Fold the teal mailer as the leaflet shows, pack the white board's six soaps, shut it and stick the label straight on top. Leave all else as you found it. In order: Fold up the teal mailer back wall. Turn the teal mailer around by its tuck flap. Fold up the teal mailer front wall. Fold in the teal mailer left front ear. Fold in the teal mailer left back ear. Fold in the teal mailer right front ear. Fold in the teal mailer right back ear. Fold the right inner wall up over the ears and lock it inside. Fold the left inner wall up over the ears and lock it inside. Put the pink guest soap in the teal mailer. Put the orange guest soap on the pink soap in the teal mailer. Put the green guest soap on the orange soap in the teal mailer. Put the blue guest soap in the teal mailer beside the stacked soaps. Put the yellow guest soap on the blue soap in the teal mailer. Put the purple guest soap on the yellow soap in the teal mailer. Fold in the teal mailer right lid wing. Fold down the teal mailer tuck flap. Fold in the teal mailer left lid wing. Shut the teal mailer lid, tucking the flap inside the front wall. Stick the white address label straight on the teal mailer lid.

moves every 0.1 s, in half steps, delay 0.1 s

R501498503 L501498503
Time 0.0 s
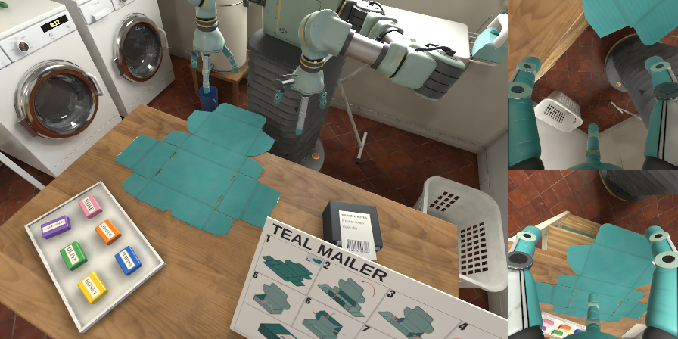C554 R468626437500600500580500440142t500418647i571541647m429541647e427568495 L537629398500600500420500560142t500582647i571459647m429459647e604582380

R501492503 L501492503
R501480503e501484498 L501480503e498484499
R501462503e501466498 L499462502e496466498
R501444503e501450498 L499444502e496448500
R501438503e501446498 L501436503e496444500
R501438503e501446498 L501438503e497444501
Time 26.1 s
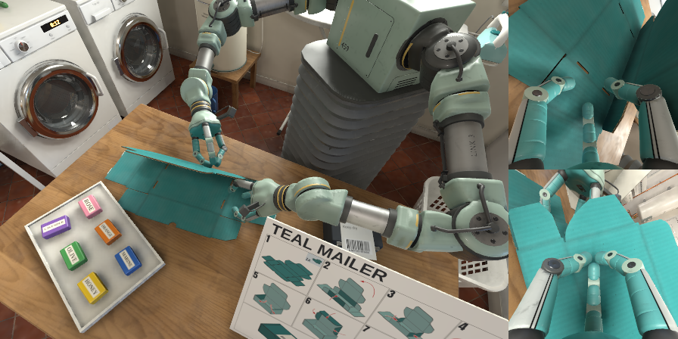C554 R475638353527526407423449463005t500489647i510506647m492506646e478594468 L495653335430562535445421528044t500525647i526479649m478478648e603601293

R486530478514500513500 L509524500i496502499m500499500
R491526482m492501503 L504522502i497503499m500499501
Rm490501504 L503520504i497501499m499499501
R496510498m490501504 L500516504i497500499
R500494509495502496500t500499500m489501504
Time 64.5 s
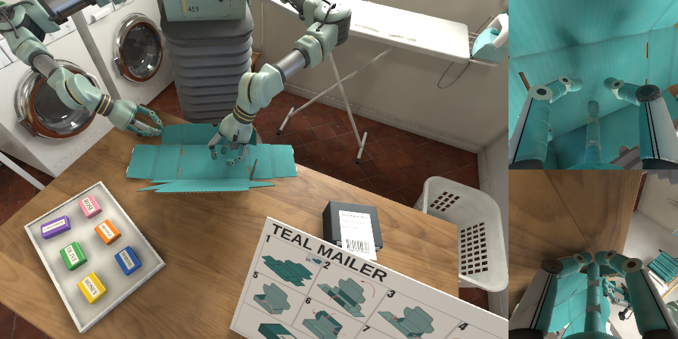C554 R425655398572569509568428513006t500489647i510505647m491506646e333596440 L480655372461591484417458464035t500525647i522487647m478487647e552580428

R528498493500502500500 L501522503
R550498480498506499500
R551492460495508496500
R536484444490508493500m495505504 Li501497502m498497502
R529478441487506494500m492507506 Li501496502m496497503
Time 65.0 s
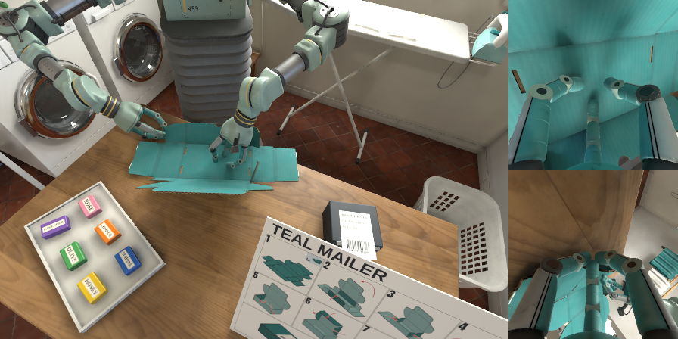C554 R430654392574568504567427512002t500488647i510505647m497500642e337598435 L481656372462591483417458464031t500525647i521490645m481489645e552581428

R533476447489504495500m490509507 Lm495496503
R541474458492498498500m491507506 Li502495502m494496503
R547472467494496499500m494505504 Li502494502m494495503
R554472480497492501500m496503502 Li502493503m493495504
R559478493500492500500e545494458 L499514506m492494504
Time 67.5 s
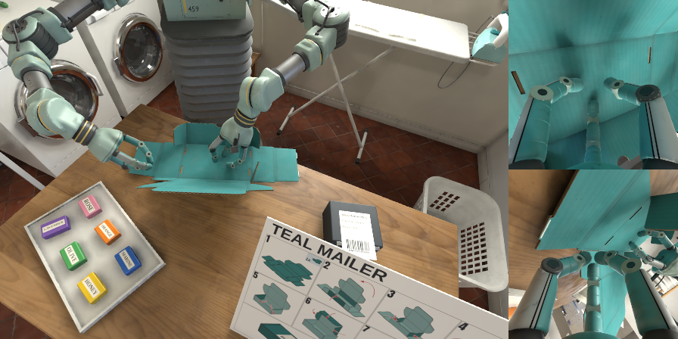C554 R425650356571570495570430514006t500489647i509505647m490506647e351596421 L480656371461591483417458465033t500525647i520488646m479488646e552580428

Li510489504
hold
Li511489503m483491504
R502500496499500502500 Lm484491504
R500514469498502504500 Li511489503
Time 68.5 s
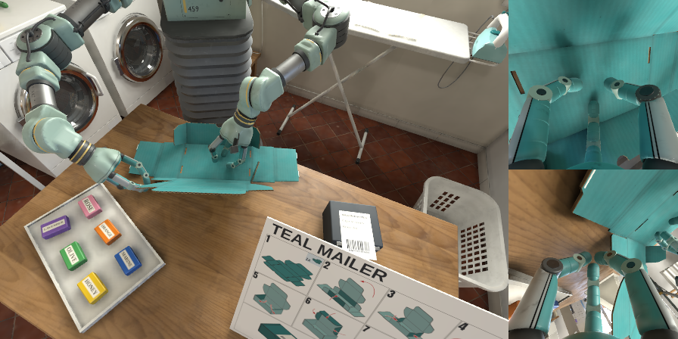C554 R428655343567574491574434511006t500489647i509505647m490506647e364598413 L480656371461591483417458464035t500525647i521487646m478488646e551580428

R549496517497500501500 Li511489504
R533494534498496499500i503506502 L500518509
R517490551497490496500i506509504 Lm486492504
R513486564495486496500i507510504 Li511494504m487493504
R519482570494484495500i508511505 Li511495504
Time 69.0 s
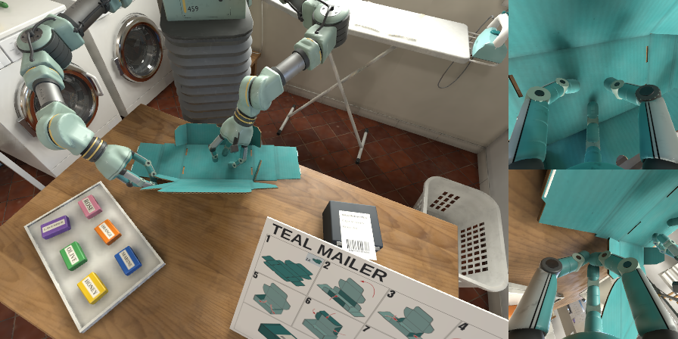C554 R433654350568573492573434516005t500488647i507501645m490506647e360597415 L481655371462591482417458464038t500525647i521483646m476485647e552580428

R522480564494486495500i506511504 Li511496504m488494504
R530476553495490496500 Li512496504
R540476542497492496500 Li512496504m489493504
R550478529497494496500i501502501 Li512496504
R557480519495496497500i501501500 Li512497503m489492503
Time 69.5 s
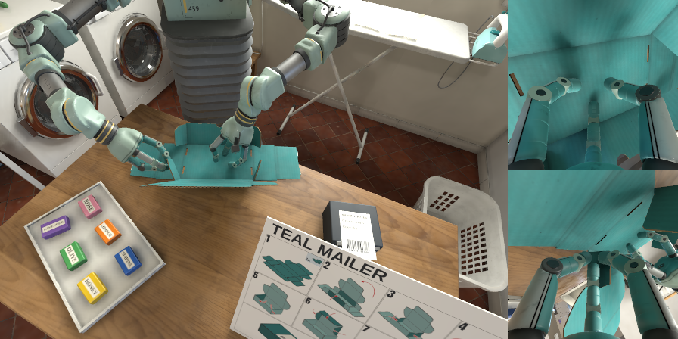C554 R440649361570571495570433524010t500489647i512510648m490506647e356597418 L481655372462591483417458464036t500525647i522485647m476487648e552580428

R562488506495498497500i500499500 Li512497503m489492503
R563494498495498497500 Li512498503m490492503
R560504487496498500500i499498500
R551508483496498500500i498497499
R534508485i498497499m500501501 Lm490492503
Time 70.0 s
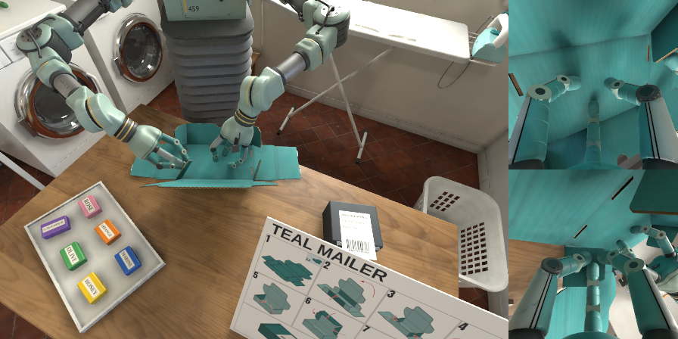C554 R453648359571570493569433528007t500489647i511508648m491505646e363598414 L481656372462591483417458464037t500525647i524487647m477487647e552580428

R513504495i498498499 Li509496503
R486494506500502500500 Li508496503m491492503
R463488517503502499500m499501501
R443488517504502500500 Li507496503
R434496512506502501500 Lm492492503
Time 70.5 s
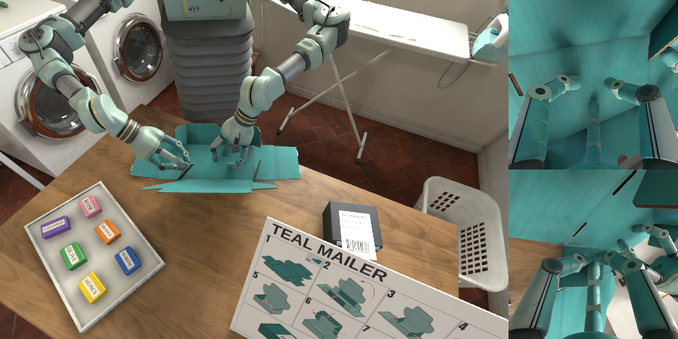C554 R450648360571570493569433527006t500489647i510506647m491506647e360597416 L481656372462591483417458464037t500525647i524487647m477487647e552580428

R432506502506502501500 Li506497503
R429510494508504502500t500496500i503502500m496502500
R414500498510516498500t500488500i511506500m489506500 Li505497503
R393486510514530494500t500488500m489506500 Lm493492503
R373478527520542492500m492504500 Li505497502
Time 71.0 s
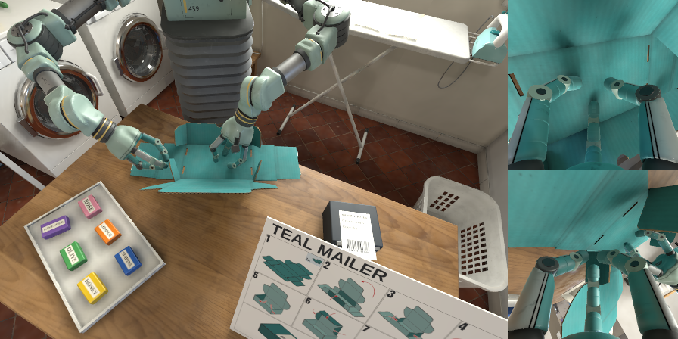C554 R435649361571570493570431519020t500481647i515509647m485509647e354597420 L481656371462591483417458464037t500525647i523487647m476487647e552580428

R366482537523546489500i504502500 Lm494492502
R381508538529548490500 Lm495492502
R405534531532546489500 Li504497502
R446536520524532492500 Lm495493503
R475520510512518497500 Li503497502
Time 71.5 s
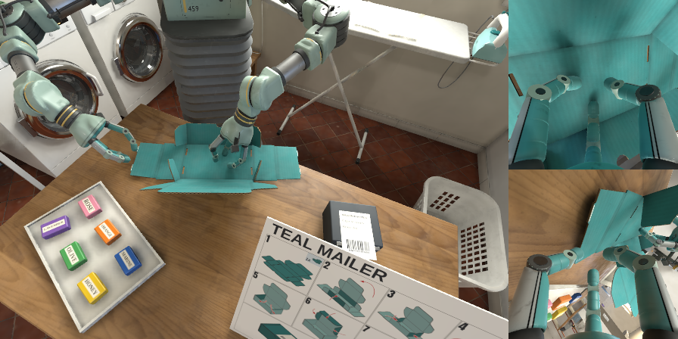C554 R408651368572567481563426478032t500476647i521512647m480512647e333595439 L481656372462591483417458464037t500525647i524487647m476487647e552580428

Lm496493503
Li502497502
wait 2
Li501497501m497493502
R501498498
hold
Li500498501m498494502
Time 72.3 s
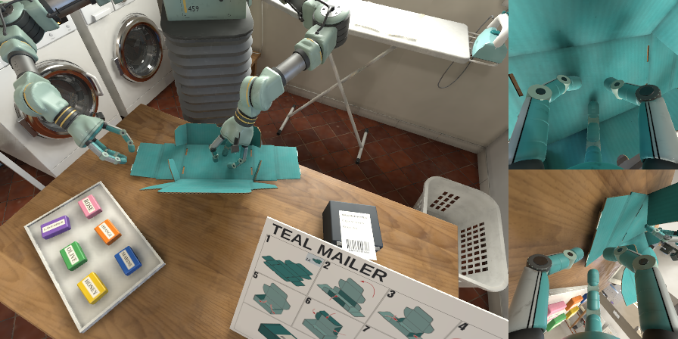C554 R407651368571567480563426475032t500476647i521512647m480512647e332595440 L481656372462591483417458464037t500525647i524487647m476487647e552580428

hold
Li499498501
Lm499494502
Li498498501
R512504503e505500494
R531512510500504500500e506500492
R542514514 Li498497501
R537510511500504500500 Li498497501m500494503
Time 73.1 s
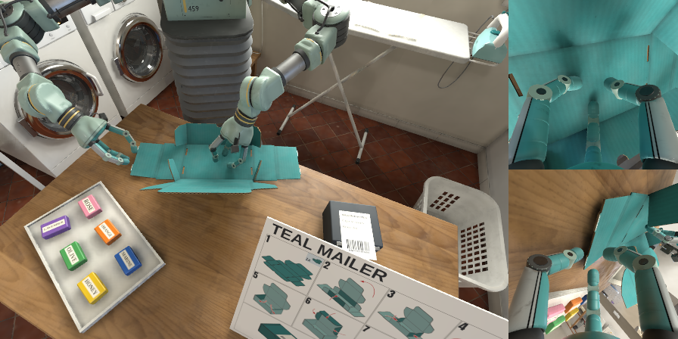C554 R410653369571567479562426475032t500476647i521512647m480512647e333595439 L481656372462591483417458464036t500525647i523488647m477487647e552580428

R524504505 Lm500494502
R519500503 Li497497500
R517496502 Lm500494502
R517490502
R513482500
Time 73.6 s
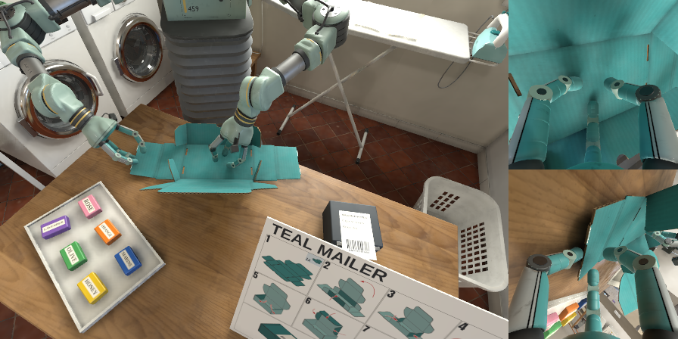C554 R416653370571567479562426474032t500476647i521512647m480512647e334595438 L480656372462591483417458464035t500525647i522488647m478487646e551580428

R511476501 Li497496500
R510472503 Lm499495502
R510472503
R514476503496492500500
R520484505489478504500 Li499496501
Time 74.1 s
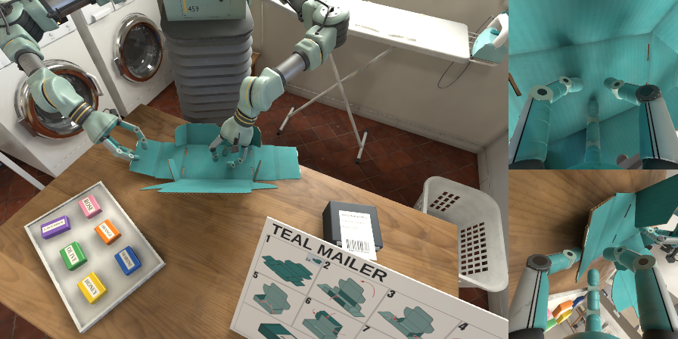C554 R417649370571567478562426474032t500475647i521512647m480512647e334593437 L480656372461591484417458464034t500525647i521488646m478487646e551580428

R522492509484466506500
R526496510479462506500
R521506512479462507500t500501500 Li500496501m499495503
R508520511480462510500
R496526507485470508500t500502499
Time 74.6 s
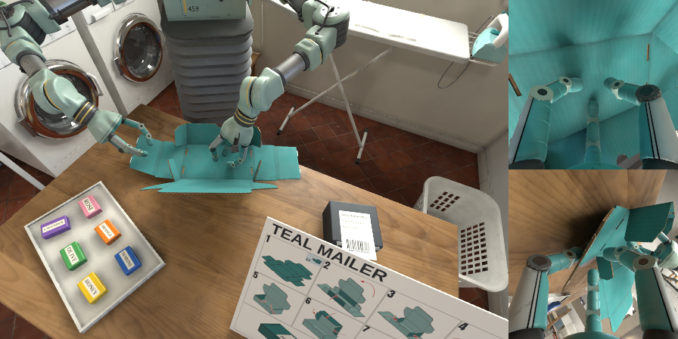C554 R422649372572569488569428504032t500475647i521512647m480512647e337594434 L480656372461591484417458464034t500525647i521488647m478487646e551580428

R496518505493482505500
hold
Li501495501
Rt500504500i495497500m505497500
hold
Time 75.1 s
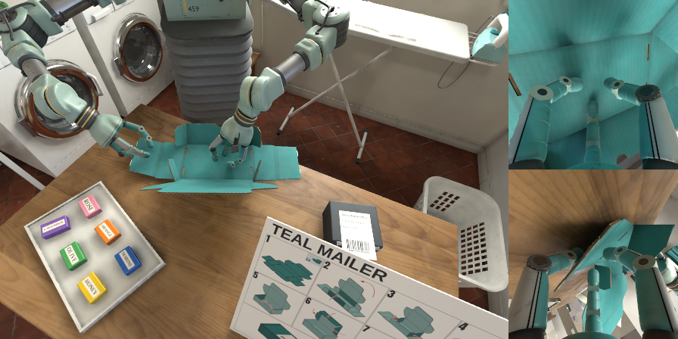C554 R421651373571570492570430511030t500477646i520512647m480511647e338595433 L480656372461591484417458464034t500525647i521488647m479487647e551580428

Rt500499501i495497500m505497500 Lm498495503
Rt500497500i495497499m505497499
Ri495497500m505497500 Li501495501
Ri495497500m505497500
Ri496498500m504497500 Lm497496503
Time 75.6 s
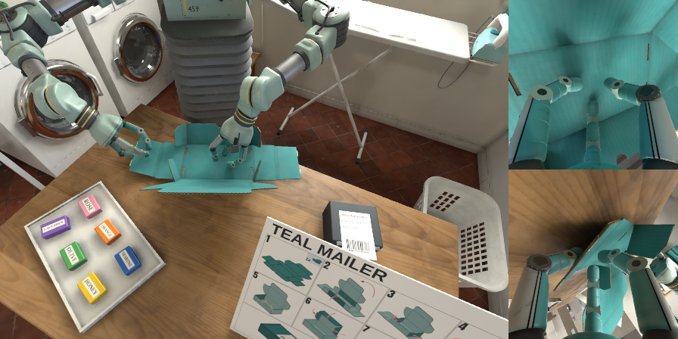C554 R421651373571570492571430511019t500476647i512507647m488507647e338595433 L480656372461591484417458464034t500525647i521488647m479487647e551580428

Ri495497500m505497500 Li502495501
Ri495497500m505497500
Ri495497500m505497500 Lm496496503
Ri495497499m505498499 Lm496496502
Rt500507498i492495495m508496495
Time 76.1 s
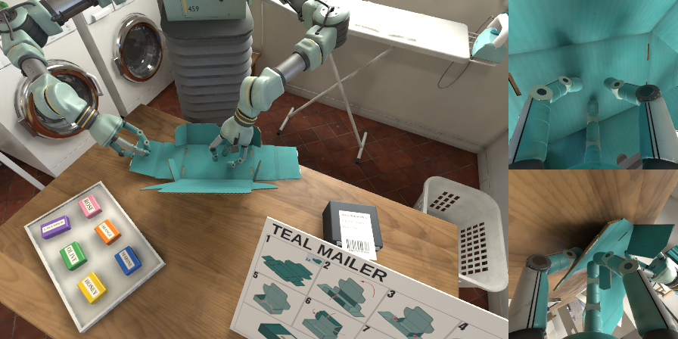C554 R421651373571570492571430511010t500476647i507504647m493503648e338595433 L480656372461591484417458464034t500525647i521488646m479487647e551580428

Rt500516494i482490486m519490486
Rt500524488i473485475m528485475
Rt500521488i471486474m529486474
Rt500520488i470485474m530486474 Li503495502
Rt500519489 Lm496495503
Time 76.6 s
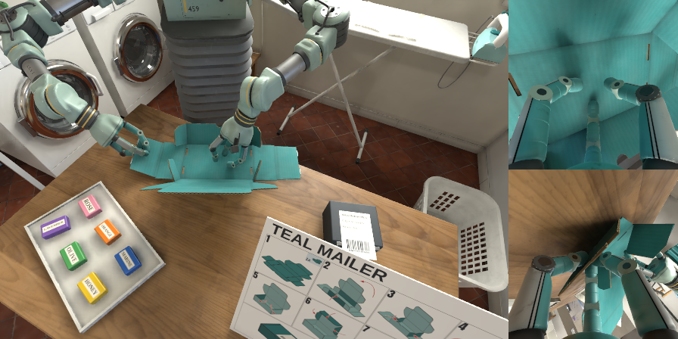C554 R421651373571570492570430511001t500485644i505501645m495499645e338595433 L481656372461591484417458464034t500525647i521488646m478487646e551580428

R497500501 Li504494502
hold
hold
R513488504498504530500
R529476510499508562500
R547466509496512589500 Li505494502
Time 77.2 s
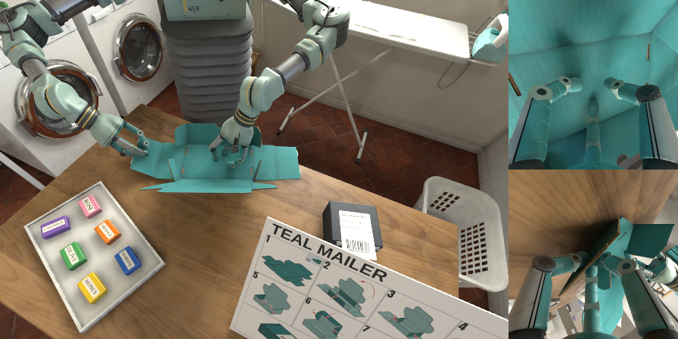C554 R422651373565575491576436511001t500485644i505500645m495499645e340591429 L480656372461591484417458464034t500525647i521488646m478487646e552580428

R556472508496516605500
R561482503495516606500
R560492500496516600500 Li505494503
R555502500495514587500 Li506494503m495495504
R550508502495512573500
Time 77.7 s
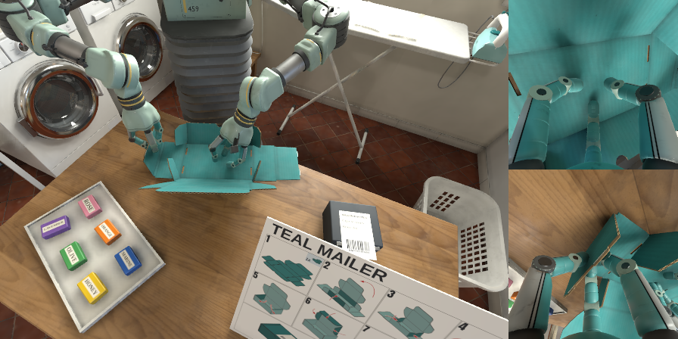C554 R432648373498599487600503502000t500485643i505499645m496498645e375571406 L480656372461591484417458464034t500525647i521488646m478488646e551580428

R546512502496508558500
R541514502496506545500 Li507493503
R530502503498504528500
R519490503t500518490 Lm495494503
R514474503498500504500
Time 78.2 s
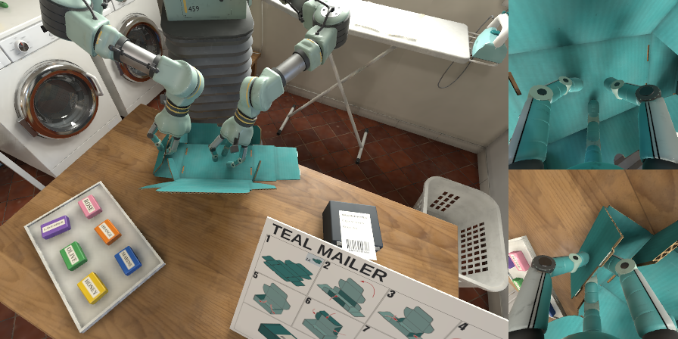C554 R439649373462592487592538496000t500485643i505498645m496499645e400567402 L480656372461591484417458464033t500525647i521488646m479488647e551580428

R516458503499498497500i470487473 Li507493503m494493503
R530446503498498495500i470487474
R538444503499498493500m530486473 Li508493503
R551448505501500494500t500517491
R558454504501500494500 Lm494493503
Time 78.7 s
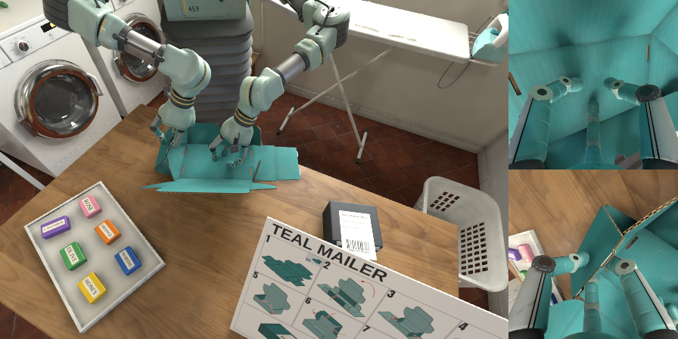C554 R444640373464592486593536497000t500486643i505498645m496499645e403561402 L480656372461591484417458464034t500525647i521488646m479488647e552580428

R562466506501500494500
R560478505501498494500
R551488505499498493500 Li509493503
R542494505501500494500m530486472 Lm493492503
R527498504500500496500 Li509492503
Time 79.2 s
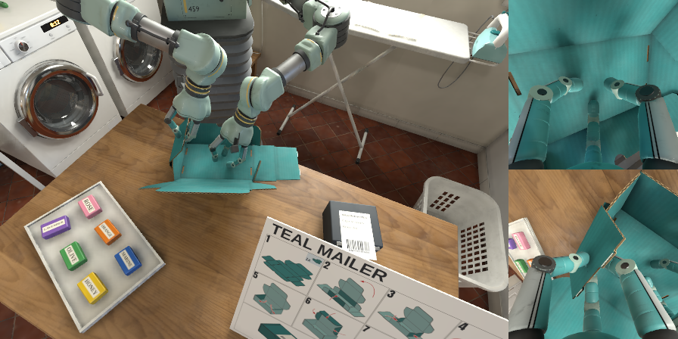C554 R456634373467593486595533497000t500486643i505499645m496499645e411559403 L480656372461591484417458464034t500525647i521488646m478488647e551580428

R509498504500500496500
R477496502501500494500 Li510492503
R445494502501500489500
R421500502501498480500
R415506501502496474500t500512494i476490482m524489480
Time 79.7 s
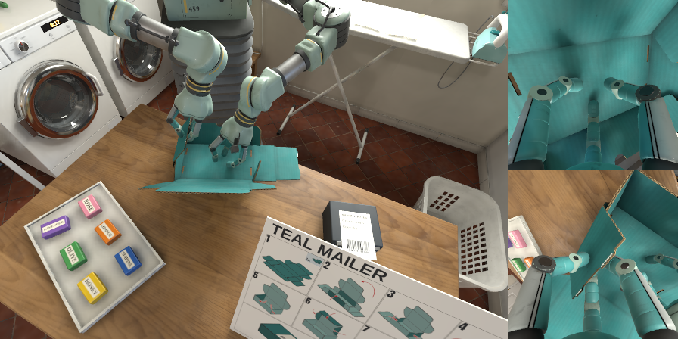C554 R453633373472595486596528498000t500486643i505499645m496499645e401559402 L480656372461591483417458464034t500525647i521488646m478488647e552580428

R437508501502498479500t500504498i491496495m509496494
R468504502t500499500i501500500m499500500 Li511492504m493491503
R493500501499500497500t500498500i502501500m498501500
Rt500497500i503501500m498501500 Lm493492503
Rt500497499i503501499m497502499
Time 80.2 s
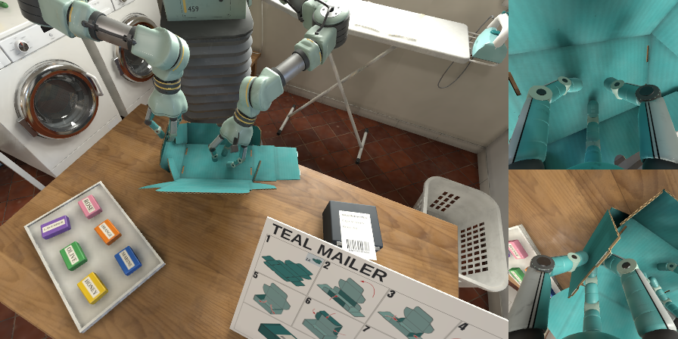C554 R443635374483597486599517499005t500483644i508500646m493500646e388562404 L480656372461591483417458464034t500525647i521487646m478487647e551580428

Rt500485501i515511500m484511500 Lm493492503
Rt500485503i515512501m484512501
Li512493504
Rt500495502i506506501m494505501
R502494501
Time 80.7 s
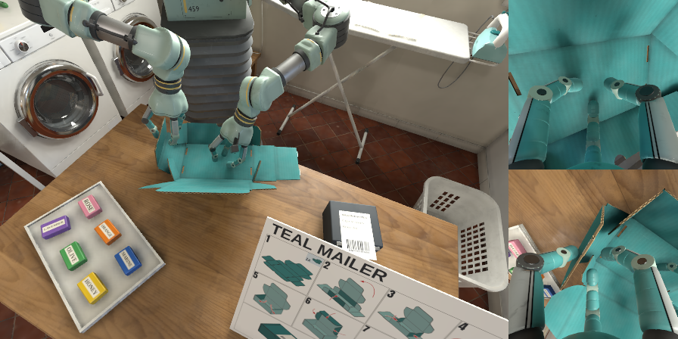C554 R443635374483597486598517499039t500467646i522511647m478511646e388562404 L480656372461591483417458464034t500525647i521487646m478487647e551580428

R505476504m499501500
R507452508m500501500
R511436510m500501500e510454507
R511434510 Li513493504
R508454506t500501500
